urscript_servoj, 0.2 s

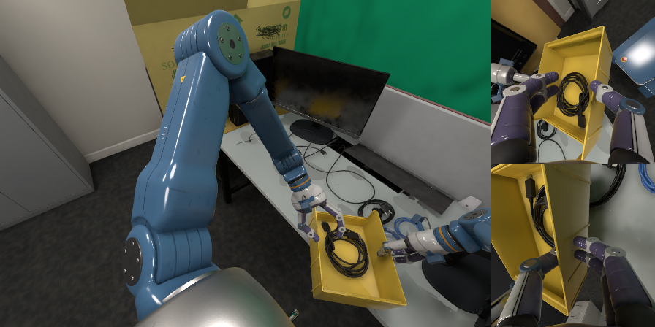R joints 105 -17 50 32 -72 44, 581 23 145, -36 35 -87, 63 -59 -50, 0, tips 0 -9 144, 12 8 145, -12 8 145. L joints 141 34 121 39 -36 -103, 446 151 227, 5 -76 -65, -67 45 -59, 47, tips 0 35 146, 12 -29 147, -12 -30 147. Torso joints 757. Camera 126 68 770, 38 58 -72, 82 -57 -2
servoj([1.8336, -0.3036, 0.8718, 0.5556, -1.2603, 0.7759]) # right
rq_move(255) # right
set_thumb([0.000, -0.009, 0.144]) # right
set_index([0.012, 0.008, 0.145]) # right
set_middle([-0.012, 0.008, 0.145]) # right
servoj([2.4565, 0.5920, 2.1117, 0.6870, -0.6333, -1.7977]) # left
rq_move(160) # left
set_thumb([0.000, 0.035, 0.146]) # left
set_index([0.012, -0.029, 0.147]) # left
set_middle([-0.012, -0.030, 0.147]) # left
set_torso([0.757])

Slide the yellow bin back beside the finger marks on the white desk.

servoj([1.8269, -0.2960, 0.8739, 0.5627, -1.2768, 0.7715]) # right
set_thumb([0.000, 0.015, 0.130]) # right
set_index([0.012, -0.013, 0.134]) # right
set_middle([-0.012, -0.014, 0.133]) # right
servoj([2.3732, 0.6619, 2.0981, 0.7305, -0.6362, -2.0029]) # left
rq_move(175) # left
set_thumb([0.000, 0.030, 0.145]) # left
set_index([0.012, -0.028, 0.147]) # left
set_middle([-0.012, -0.029, 0.147]) # left
